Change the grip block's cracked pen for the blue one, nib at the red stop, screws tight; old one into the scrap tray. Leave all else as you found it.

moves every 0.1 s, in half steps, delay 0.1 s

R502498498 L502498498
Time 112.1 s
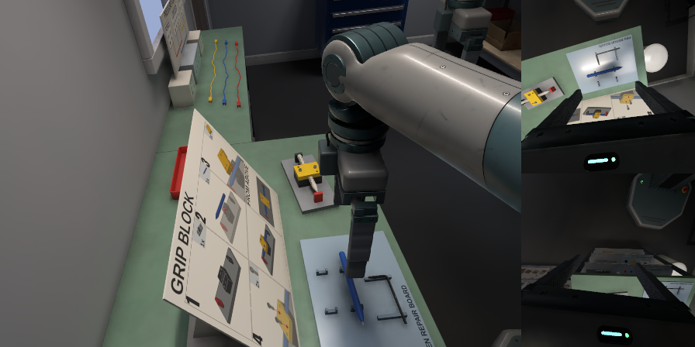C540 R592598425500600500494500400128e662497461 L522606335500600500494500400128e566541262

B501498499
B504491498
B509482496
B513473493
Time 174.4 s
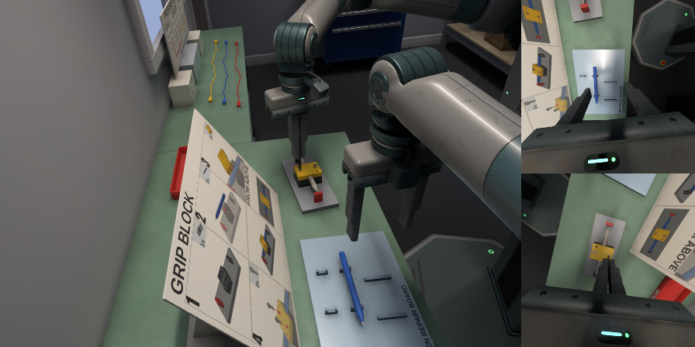C540 R511628416500600500405500470003e556553488 L538618346500600500598500519082e570560268

hold
R502500502500474500500e499504496
R500498500500444498500
R498498498500406498500
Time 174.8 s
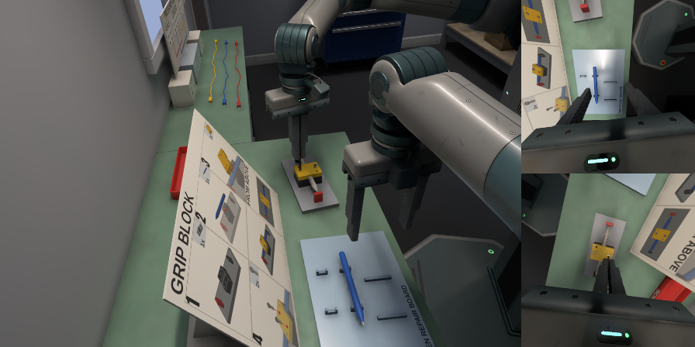C540 R511628416499600500406500467003e556553488 L538618346500600500598500519082e570560268

R496498497500382500500e495522493
R499498496500366500500
R499498494498362500500e495518491
R501498494500362500500
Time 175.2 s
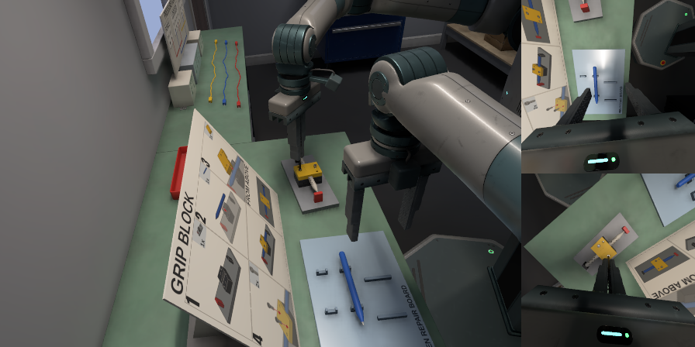C540 R510628415500600500444500417003e555556488 L538618346500600500598500519082e570560268

R503498492500362500500
R505498493500360500500e496518489
R505498493500360500500e496516489
R507498495500360500500e495518491
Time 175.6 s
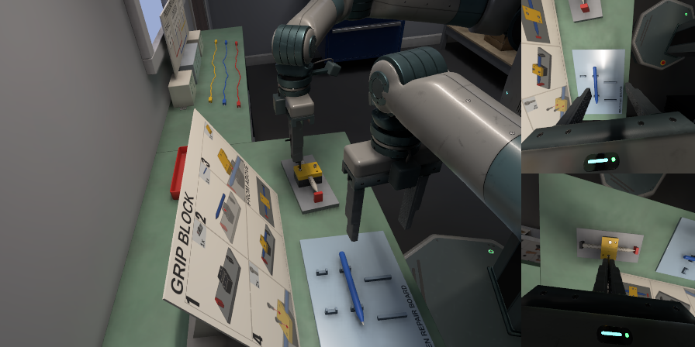C540 R509628414500600500525500403003e554559487 L538618346500600500598500519082e570560268

R509498495500362500500
R511498498500360500500e498514498
R512498498500358500500e498510498
R512498500500356500500e498508498
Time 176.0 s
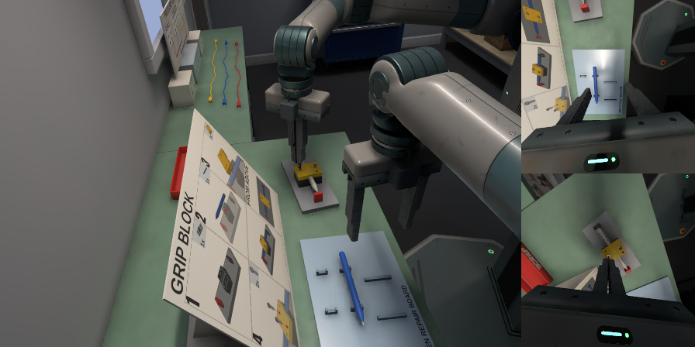C540 R510628412500600500589500455003e554561486 L538618346500600500598500519082e570560268

R512498502500358500500
R512498504500360500500
R511498506500362500500
R509498508500362500500e499512504
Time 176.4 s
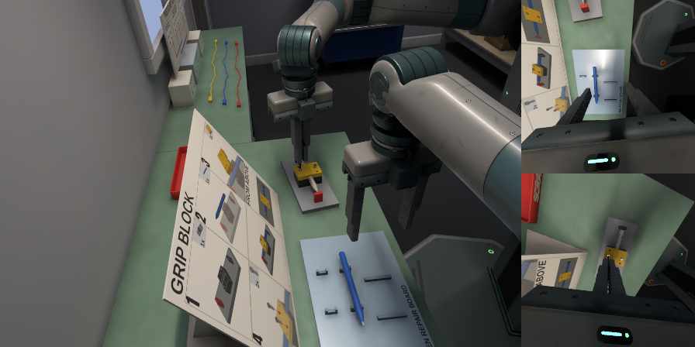C540 R512628412500600500592500538003e554563487 L538618346500600500598500519082e570560268

R509498510500360500500e499506504
R507498509500360500500
R505498509500360500500
R502498511500362500500
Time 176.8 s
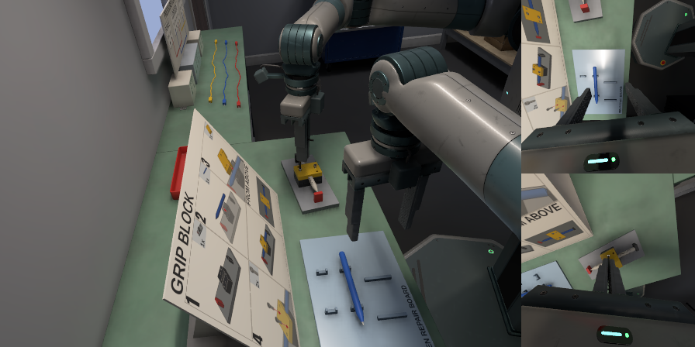C540 R513628414500600499533501595003e554565489 L538618346500600500598500519082e570560268

R500498510500362500500e500508502
R500498510500364500500e501506504
R499498508500380502500e498504498
R499498506500406500500e499506496
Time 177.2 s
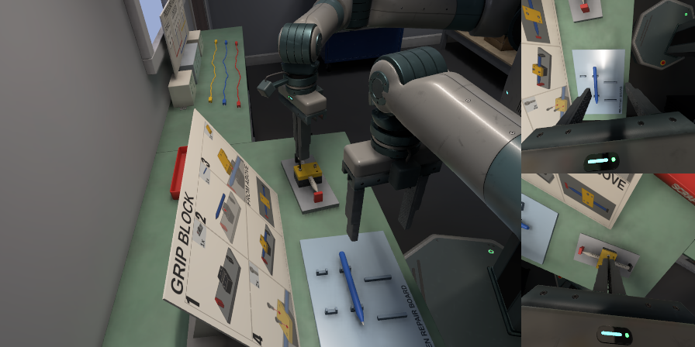C540 R513628415500600500452500588003e554566490 L538618346500600500598500519082e570560268

R501494504500446500500
R504488503500488500500
R504488501500532500500
R506488499500566500500
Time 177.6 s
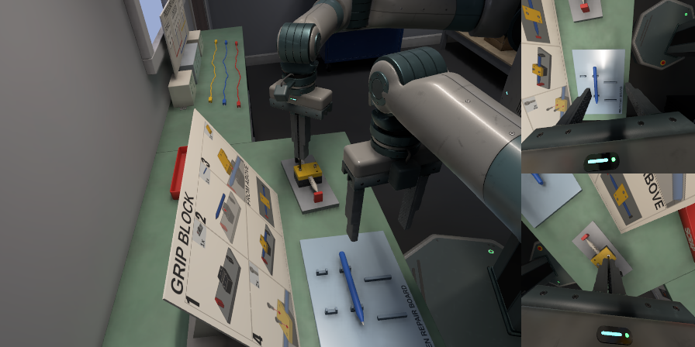C540 R512628416500600500421500561003e554567490 L537618346500600500598500519082e570560268

R507496495500598500500
R505498493500620500500e499492492
R503498492500634500500e498490488
R503498492500638500500e500488490
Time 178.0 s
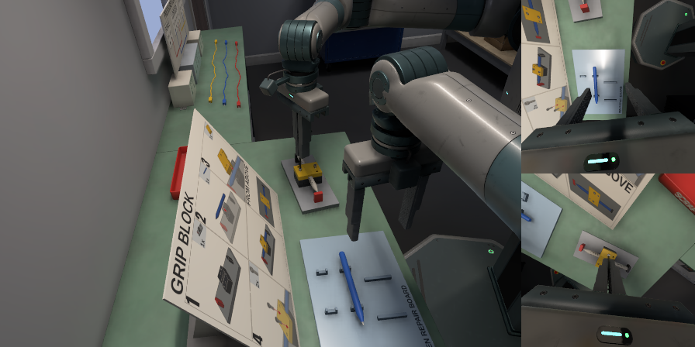C540 R513627415500600500462500592003e554566489 L538618346500600500598500519082e570560268

R503498492500638500500e500492490
R501498494500638500500e500492490
R497496495500640500500
R497498495500640500500
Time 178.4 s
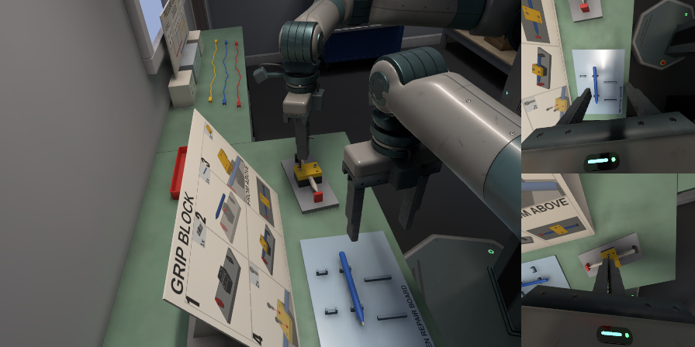C540 R513627413500600500543500590003e554563488 L538618346500600500598500519082e570560268

R495498495500640500500e498492486
R494498497500642500500
R494498501500644500500
R493498503500646500500e500490490
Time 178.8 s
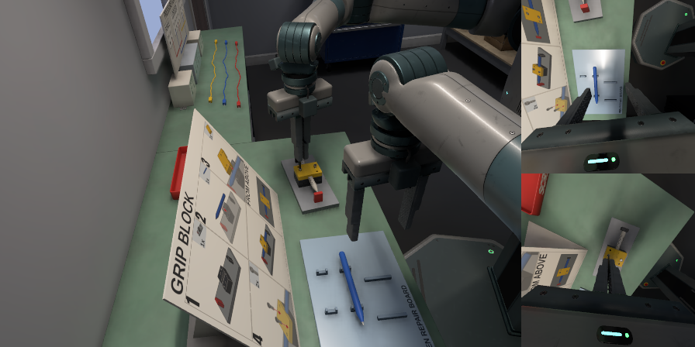C540 R512626412500600500596500527003e554562487 L538618346500600500598500519082e570560268

R493498505500646500500
R495498505500646500500
R497498508500644500500e499488492
R499498508500642500500e501484494
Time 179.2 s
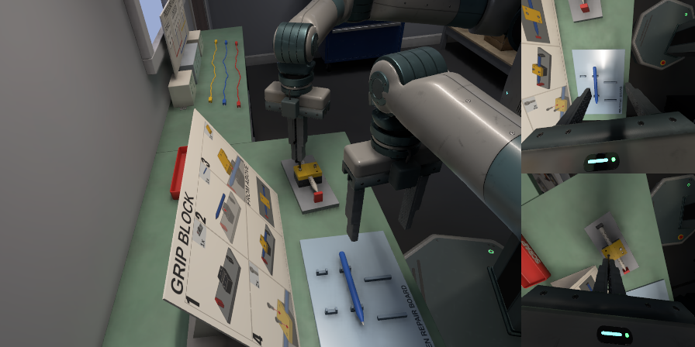C540 R510627413500600500582500443003e554560486 L538618346500600500598500519082e570560268

R498496510500640500500e502484498
R500496510500640500500e502484498
R502498511498640500500e502488502
R504498511498640500500e503486505
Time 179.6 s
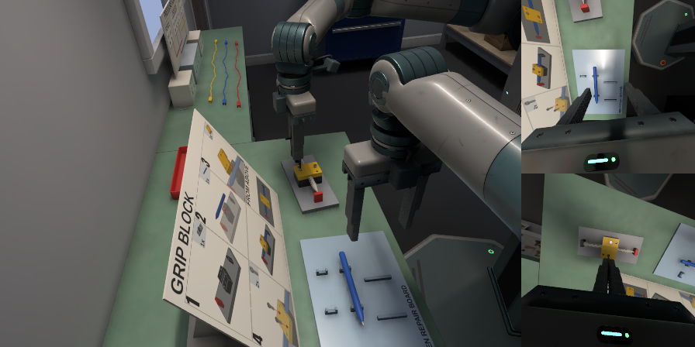C540 R509627414500600500510500401003e555557486 L538618346500600500598500519082e570560268

R507498509500638500500e504486503
R509498508500638500500e504482501
R509498506500630500500
R507500505500606500500
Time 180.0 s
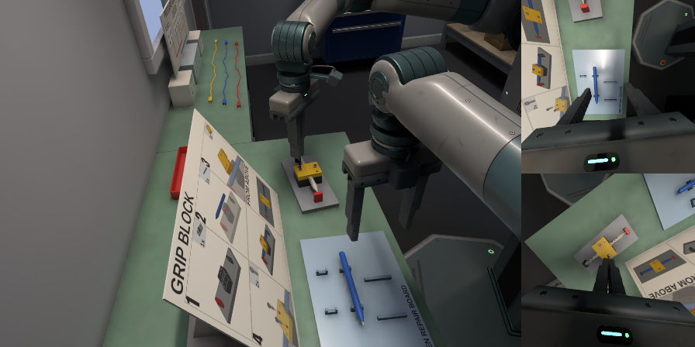C540 R510627415500600500432500426003e556553487 L538618346500600500598500519082e570560268

R506502503500576500500
R506506503500542500500
R504508503
R504506503
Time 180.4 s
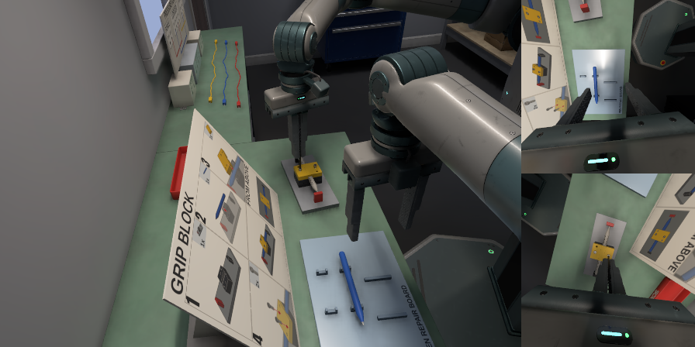C540 R511627416500600500405500470003e556552488 L538618346500600500598500519082e570560268

hold
hold
R502500500500472500500
R500498500500442500500e497508493
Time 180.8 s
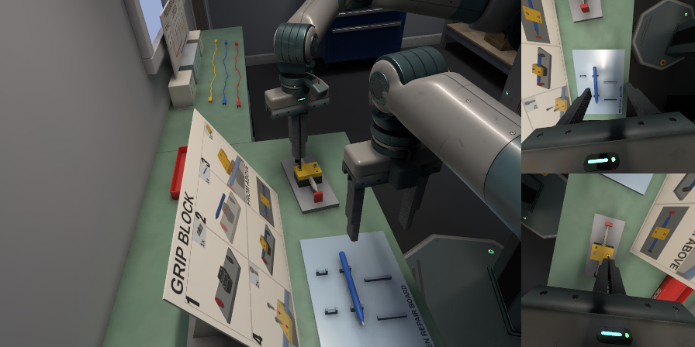C540 R511628416500600500404500472003e556552488 L538618346500600500598500519082e570560268

R498498498500406500500
R496498497500382500500
R499498496500366500500e493524491
R499498494500362500500
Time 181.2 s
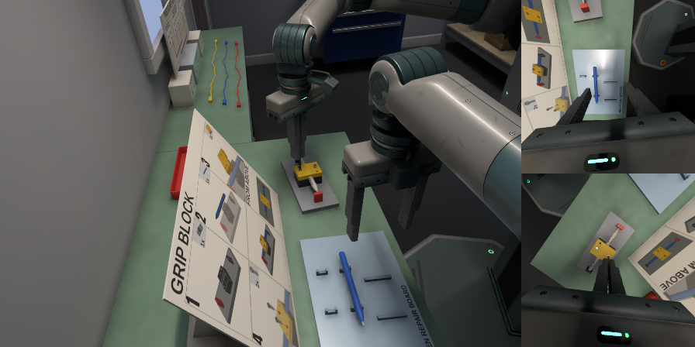C540 R510628416500600500427500431003e555554488 L538618346500600500598500519082e570560268

R501498492500360500500
R503498492500360500500e494520487
R503498492500360500500e496516489
R505498493500362500500e497518493
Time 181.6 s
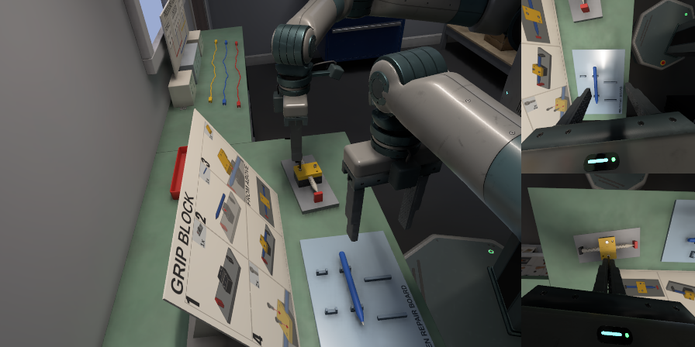C540 R509628414500600500503500400003e555558486 L538618346500600500598500519082e570560268

R507498495500362500500e497520495
R509498495500360500500
R511498498500360500500e497514495
R511498498500360500500e498512498
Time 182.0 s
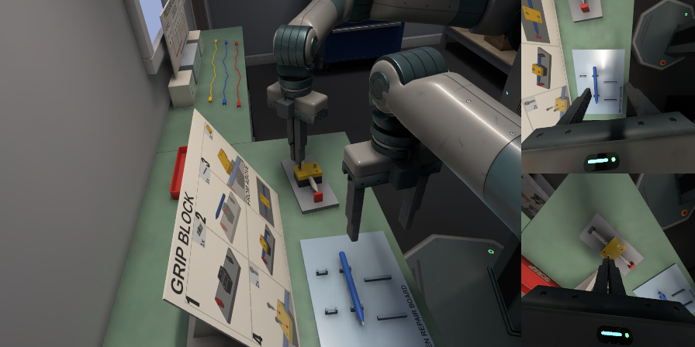C540 R510628413500600500577500436003e554560486 L538618346500600500598500519082e570560268

R512498500500360498500e498512498
R512498502500360498500e500514502
R512498504500362500500e498514502
R511498506500362500500e499512504
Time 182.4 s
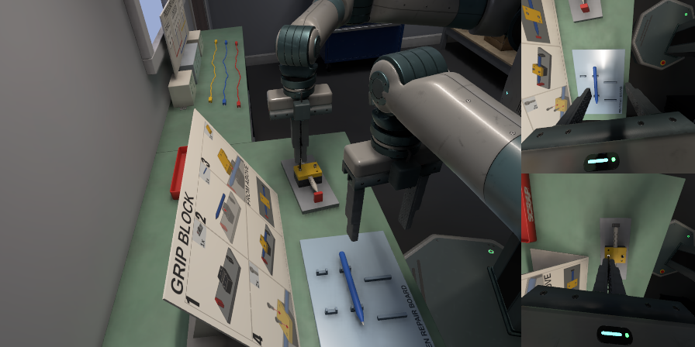C540 R511628412500600500599500516003e554562486 L538618346500600500598500519082e570560268

R509498508500362500500e499512504
R509498510500360500500e498512502
R507498509500360500500e499510504
R505498509500360500500e499514504
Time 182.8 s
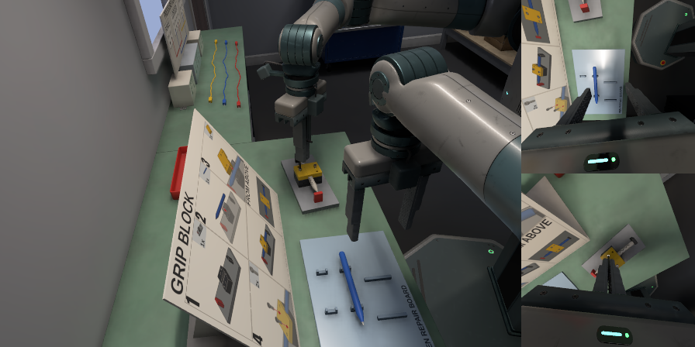C540 R513628413500600500554500584003e554564488 L538618346500600500598500519082e570560268

R504498511500360500500e499514504
R502498511500360500500e498510500
R500498510500364500500e500508502
R499498508500380500500e498508498
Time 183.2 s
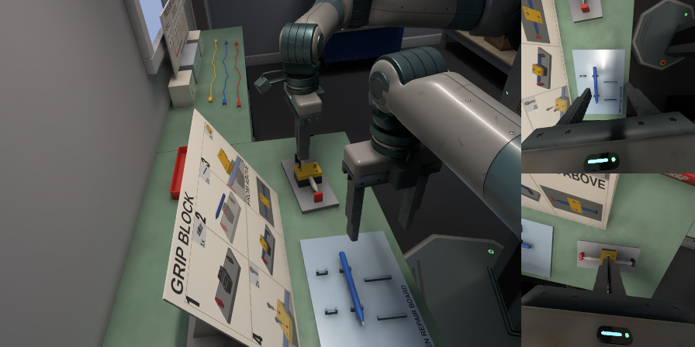C540 R513628415500600500473500596003e554566489 L538618346500600500598500519082e570560268

R499498506500402500500e500508500
R501494504500442500500
R502490502500482500500
R504488501500528500500
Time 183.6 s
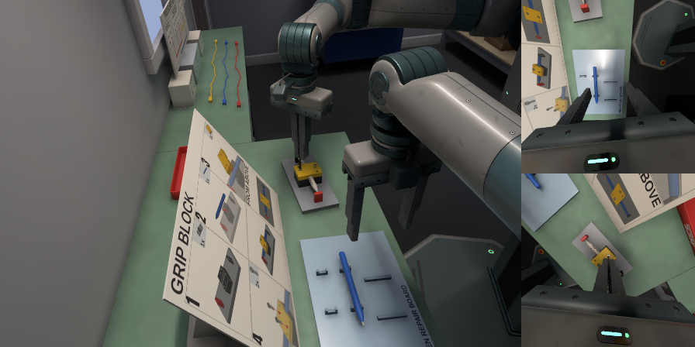C540 R512628416500600500422500562003e554566490 L538618346500600500598500519082e570560268

R506488499500562500500
R507494497500596500500
R507498495500618500500e499492492
R505500493500632500500
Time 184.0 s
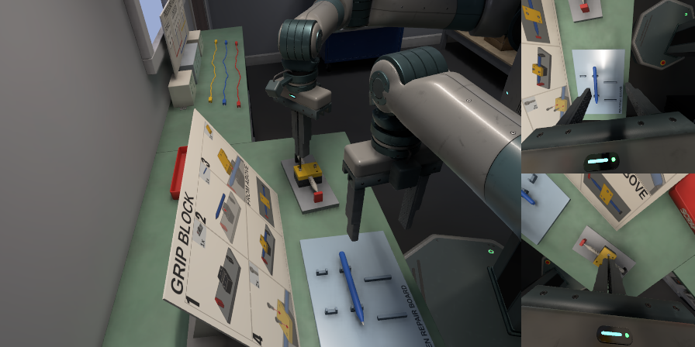C540 R513626415500600500443500582003e554566490 L538618346500600500598500519082e570560268

R503498492500638500500
R501498492500640500500e500492490
R499496492500640500500e500486488
R497498493500638500500
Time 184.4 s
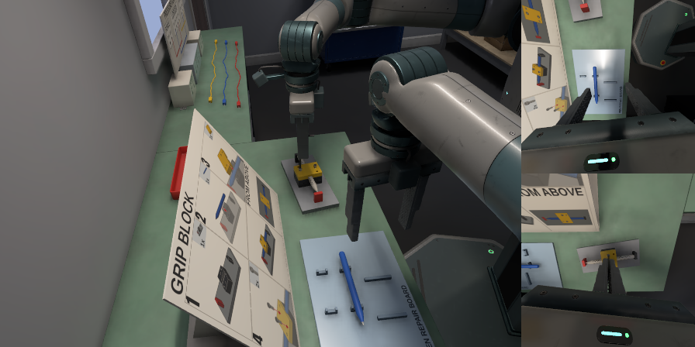C540 R513626414500600500521500598003e554564489 L538618346500600500598500519082e570560268

R497498493500638500500
R497498495500640500500
R494498497500642500500e500488488
R494498501500644500500
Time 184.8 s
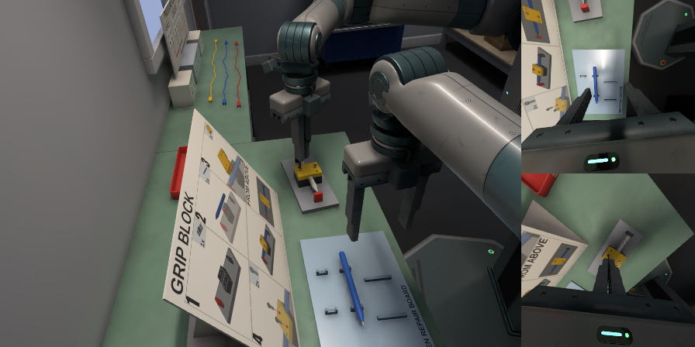C540 R512626412500600500587500549003e554562487 L538618346500600500598500519082e570560268

R493498503500646500500
R493498505500646500500
R495496505500642500500e501488494
R495496507500640500500
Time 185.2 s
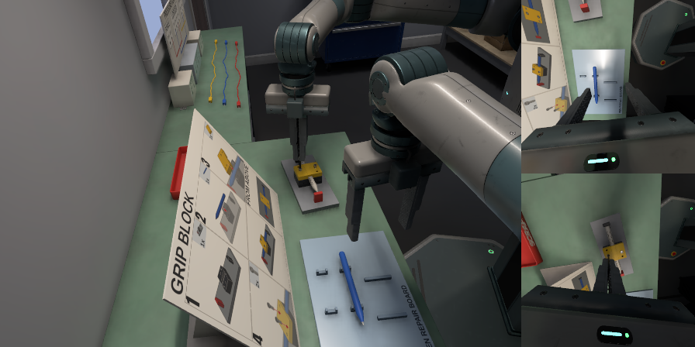C540 R511627412500600500593500464003e554560486 L538618346500600500598500519082e570560268

R497496508500640500500
R498498510500640500500e502486498
R500498510500638500500e502482498
R502498511500638500500e504480501
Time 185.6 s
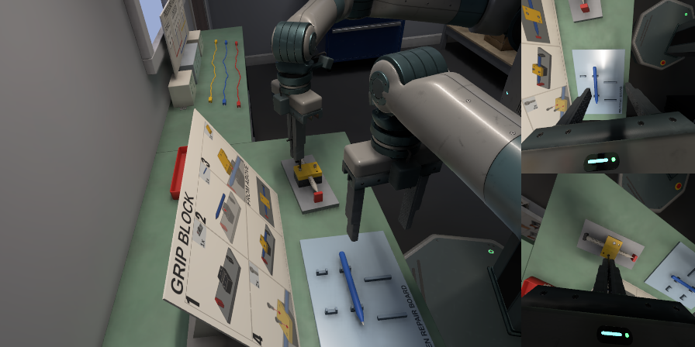C540 R510626413500600500534500406003e555558486 L538618346500600500598500519082e570560268

R505498509500638500500e504482501
R507498509500640500500
R509496510500640500500
R509498508500634500500e504484501
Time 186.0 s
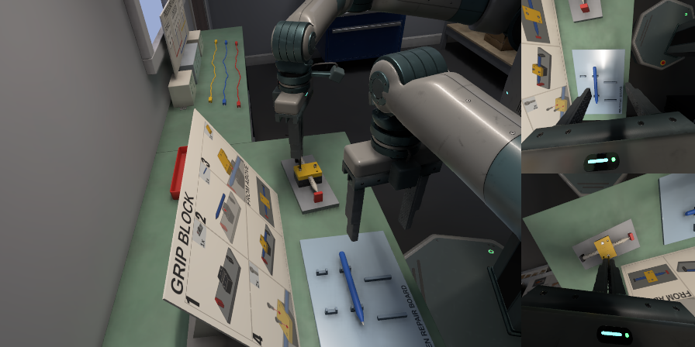C540 R510626415500600500453500412003e555554487 L538618346500600500598500519082e570560268

R509500506498612500500e504486503
R508500503498582500500
R506504503500546500500
R504510503500520500500
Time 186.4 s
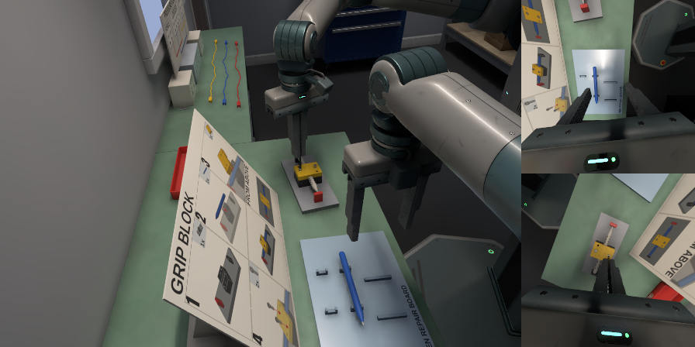C540 R511627416500600500407500463003e556551488 L538618346500600500598500519082e570560268

hold
hold
hold
R502500500500472500500
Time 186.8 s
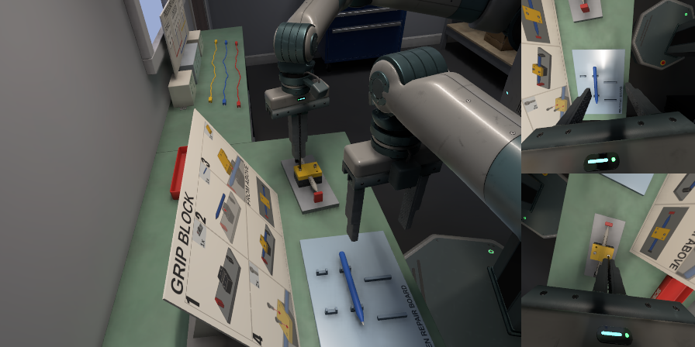C540 R511628416500600500404500472004e556551488 L538618346500600500598500519082e570560268

R500498500500442500500
R498498498500406500500e495518493
R497498495500382500500
R499498496500368500500
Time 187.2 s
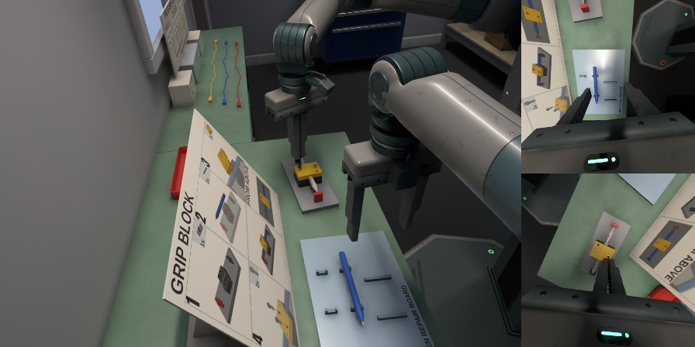C540 R510628416500600500416500446003e556553488 L538618346500600500598500519082e570560268

R499498494500362500500e494524489
R501498494500360500500
R503498492500360500500
R505498493500360500500e495518491
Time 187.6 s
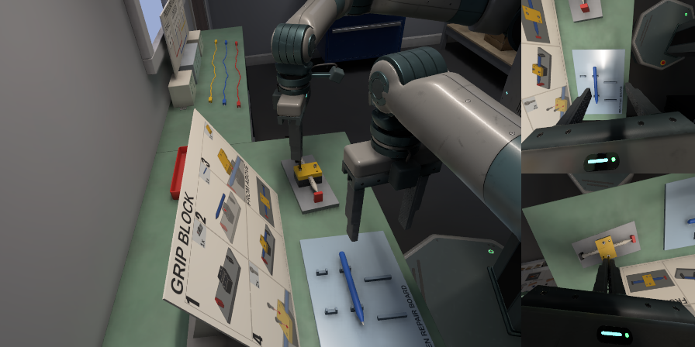C540 R509628414500600500482500402003e555556487 L538618346500600500598500519082e570560268

R505498493500360500500e497516493
R507498493500360500500e497514493
R509498495500362498500e497518493
R511498496500360498500e497516493
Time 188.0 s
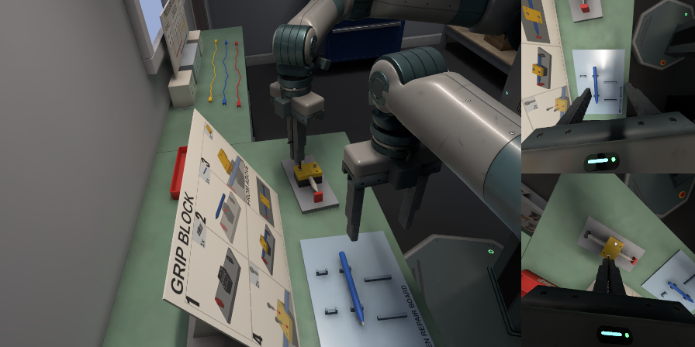C540 R510628413499600500562500422003e554559486 L538618346500600500598500519082e570560268

R512498498500358500500e498514500
R512498500500356500500e498514500
R512498502500358500500e499514504
R512498504500360498500e499518504
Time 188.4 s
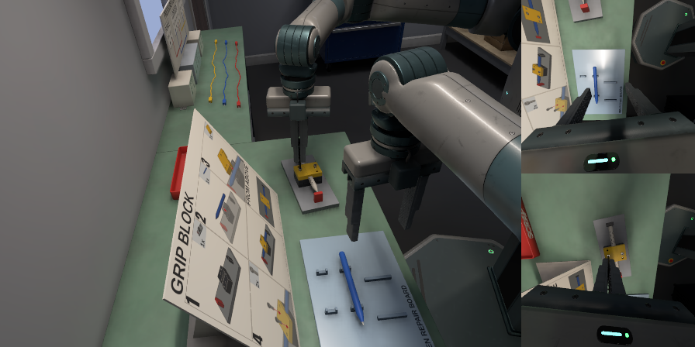C540 R511628412499600500600501496003e554561486 L538618346500600500598500519082e570560268

R511498506500360498500e499516504
R509498508500360500500e499516506
R509498508500360500500e501514508
R507498509500360500500e501512508
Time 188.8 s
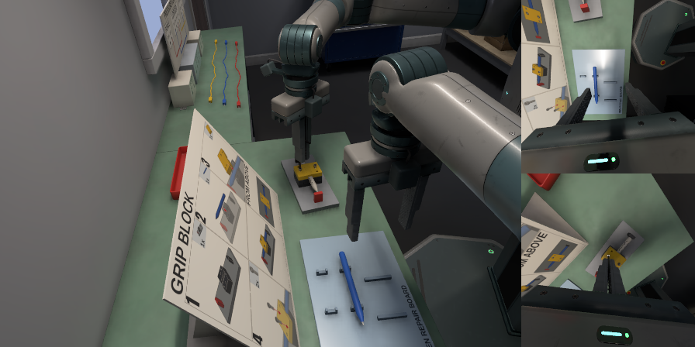C540 R513628413500600500569500572003e554563487 L538618346500600500598500519082e570560268

R505498509500362500500e499512504
R502498511500362500500e499512504
R500498510500360500500e498512500
R500498510500364500500e498510500
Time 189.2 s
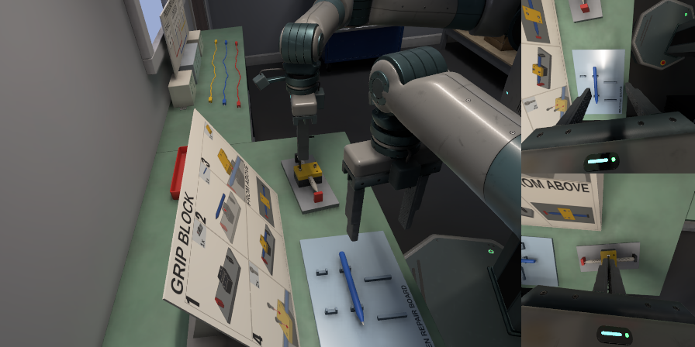C540 R513628414500600500492500600003e554565489 L538618346500600500598500519082e570560268

R499498508500380500500e498508498
R499498506500406500500
R501492504500446500500
R504488503500486500500
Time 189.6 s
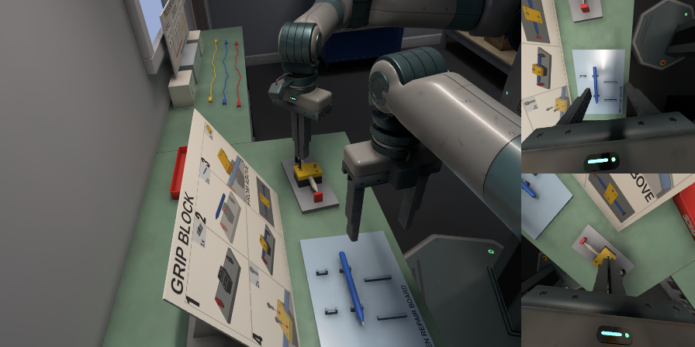C540 R512628416500600500427500568003e554566490 L538618346500600500598500519082e570560268

R504488501500532500500
R506490499500566500500
R507496495500598500500e499492492
R505498493500620500500
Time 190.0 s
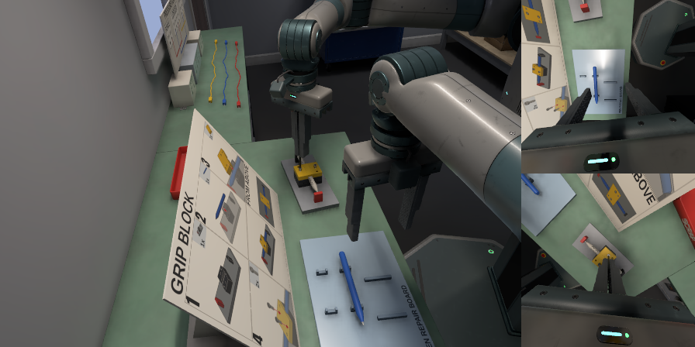C540 R513626415500600500433500574003e554565490 L538618346500600500598500519082e570560268

R503498492500632500500
R503498492500638500500e500492490
R501498494500638500500e500490490
R501498494500638500500
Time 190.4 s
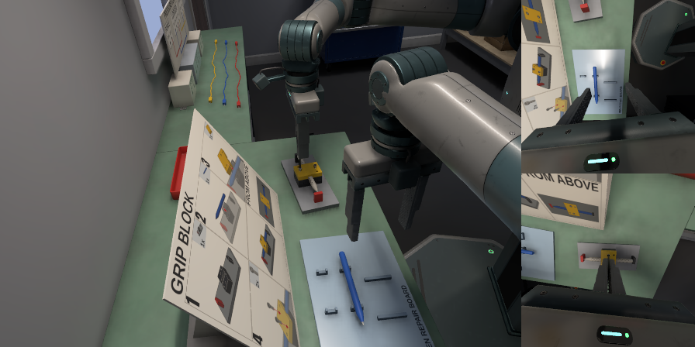C540 R513626414500600500502500600003e554564489 L538618346500600500598500519082e570560268

R499498494500638500500
R497498493500638500500e500490488
R495498495500640500500
R494498497500642500500
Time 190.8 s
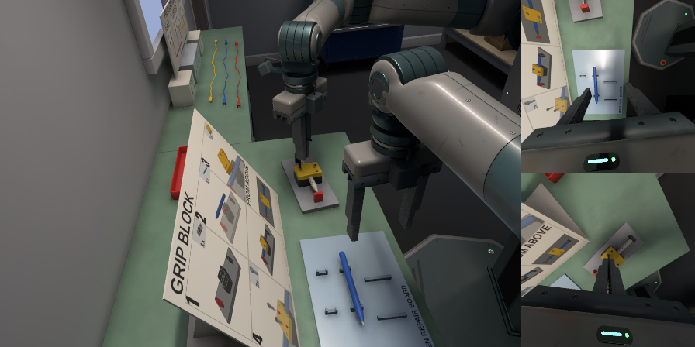C540 R512626413500600500576500565003e554562487 L538618346500600500598500519082e570560268

R494498501500644500500
R493498503502646500500e500488488
R493496505502646500500
R495496505500646500500
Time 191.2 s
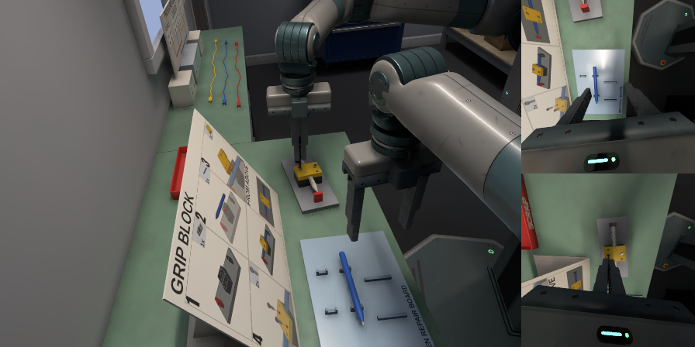C540 R511626412500600500599500484003e554560486 L538618346500600500598500519082e570560268

R497498508500644500500e502486498
R498498510500642500500e502484498
R498498510500640500500e502484498
R500498510500638500500e504486503
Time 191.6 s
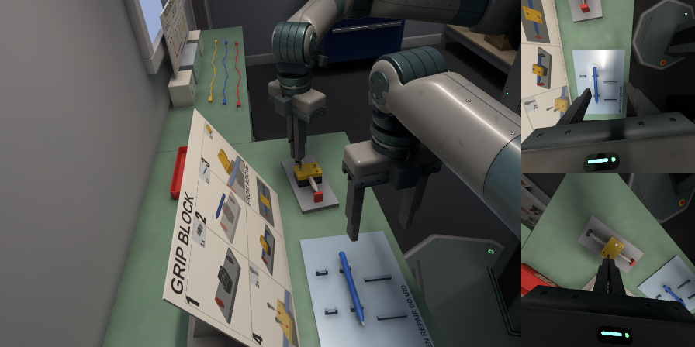C540 R510626413500600500551500414003e555557486 L538618346500600500598500519082e570560268

R502498511500638500500e504486503
R504498511500638500500e504484503
R507498509500638500500e504486503
R507496509500638500500e504482501
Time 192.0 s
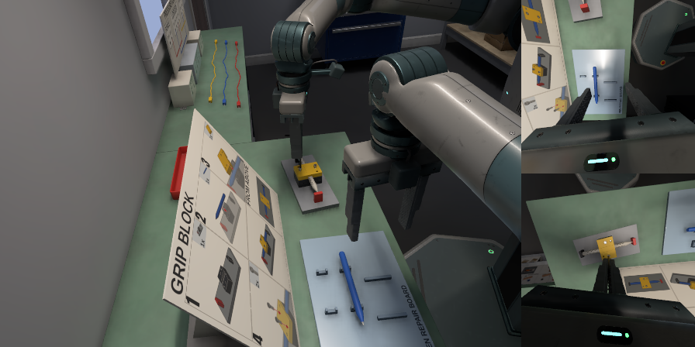C540 R510626415500600500470500405003e555554487 L538618346500600500598500519082e570560268

R509498508500630500500e504482501
R507498505500606500500e504484499
R508500503500574500500
R506506501500540500500
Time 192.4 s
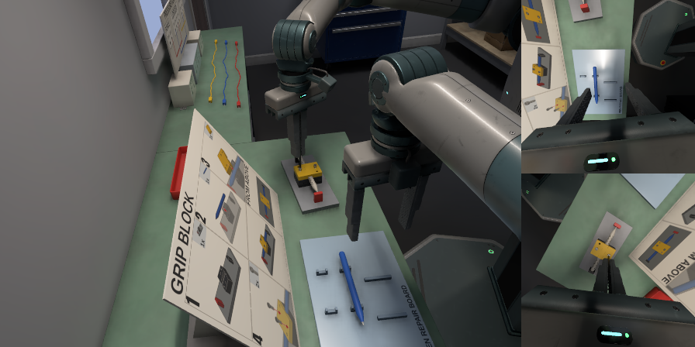C540 R510626416500600500412500453003e556550487 L538618346500600500598500519082e570560268

R504510501
hold
hold
hold
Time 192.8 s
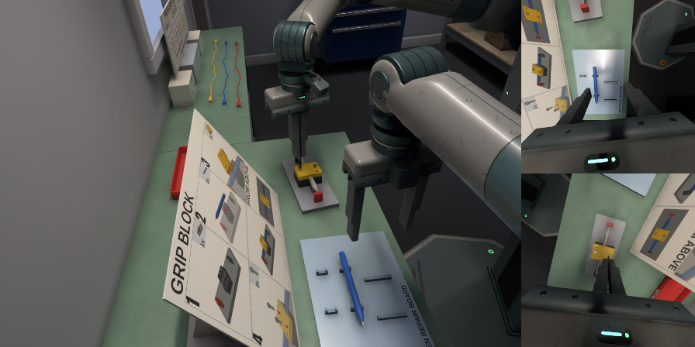C540 R511627416500600500405500470003e556550487 L538618346500600500598500519082e570560268

R502502502
R502496502
hold
R502496502500500502500
R502502502
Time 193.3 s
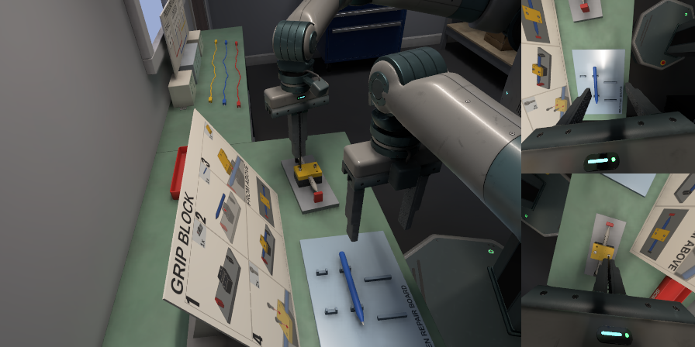C540 R511627416501600500405501470003e556550487 L537618346500600500598500519082e570560268

R502506500
R504508501
hold
hold
